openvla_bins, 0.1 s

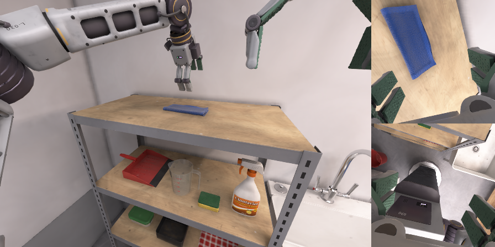R 151 -70 183, 0 92 39, 94 13 -31, 112. L 25 -172 556, 25 57 78, 37 -80 47, 112. Camera 1540, 0 -92 -39

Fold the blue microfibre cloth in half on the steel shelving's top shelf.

128 128 128 128 128 128 255 130 127 121 128 128 128 255
